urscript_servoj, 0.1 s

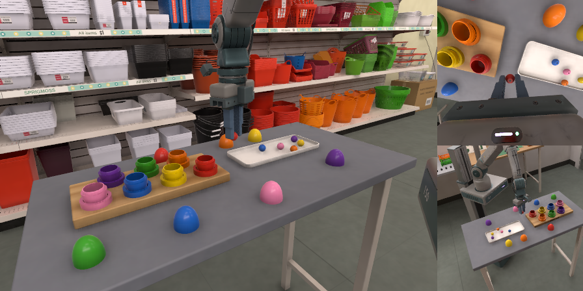R joints -16 42 -43 104 37 50 -32, 550 -133 102, 0 0 -100, -22 -98 0, 21. Torso joints 537. Base. Camera 291 424 304, 44 -82 -36, -89 -46 -4
servoj([-0.2828, 0.7374, -0.7547, 1.8081, 0.6492, 0.8642, -0.5632])
rq_move(206)
set_torso([0.537])
set_base([0.000, 0.000, 0.0000])

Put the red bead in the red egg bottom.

servoj([-0.3472, 0.7657, -0.7259, 1.7524, 0.6396, 0.8777, -0.5157])
rq_move(211)
set_base([0.000, 0.000, -0.0002])
